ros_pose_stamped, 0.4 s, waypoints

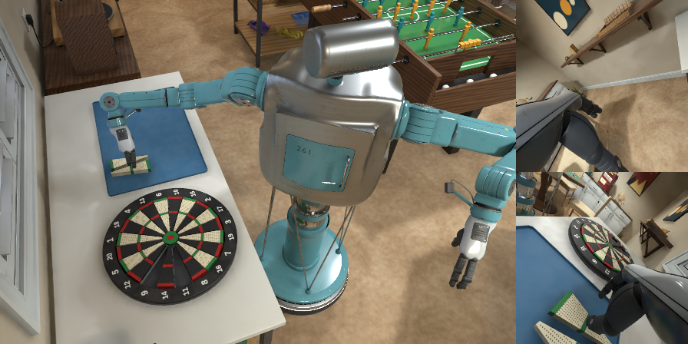R 154 -654 72, 1 0 -100, 77 64 1, 22, tips 15 21 124, 15 72 125, 7 43 74. L 353 399 271, 0 0 -100, -100 0 0, 96, tips 15 12 123, 21 -106 124, 4 -106 125. Base. Camera 984 62 1149, -64 -18 -74, -31 95 3
right_pose: {position: {x: 0.1541, y: -0.6541, z: 0.0723}, orientation: {x: 0.426, y: 0.905, z: 0.003, w: 0.002}}
right_gripper: {position: 0.0216}
right_thumb: {thumb_x: 0.0148, thumb_y: 0.0211, thumb_z: 0.1240}
right_index: {index_x: 0.0153, index_y: 0.0723, index_z: 0.1250}
right_middle: {middle_x: 0.0065, middle_y: 0.0432, middle_z: 0.0740}
left_pose: {position: {x: 0.3525, y: 0.3992, z: 0.2712}, orientation: {x: 0.707, y: -0.707, z: 0.001, w: 0.000}}
left_gripper: {position: 0.0960}
left_thumb: {thumb_x: 0.0151, thumb_y: 0.0120, thumb_z: 0.1231}
left_index: {index_x: 0.0212, index_y: -0.1057, index_z: 0.1242}
left_middle: {middle_x: 0.0041, middle_y: -0.1062, middle_z: 0.1253}
base: {forward: 0.0000, left: 0.0000, turn_left: 0.000}

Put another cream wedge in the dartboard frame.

right_pose: {position: {x: 0.1437, y: -0.6605, z: 0.0457}, orientation: {x: 0.431, y: 0.902, z: -0.002, w: -0.001}}
right_gripper: {position: 0.0220}
right_thumb: {thumb_x: 0.0150, thumb_y: 0.0210, thumb_z: 0.1240}
right_index: {index_x: 0.0153, index_y: 0.0714, index_z: 0.1250}
right_middle: {middle_x: 0.0065, middle_y: 0.0435, middle_z: 0.0733}
left_pose: {position: {x: 0.3528, y: 0.3992, z: 0.2711}, orientation: {x: 0.707, y: -0.707, z: 0.000, w: 0.000}}
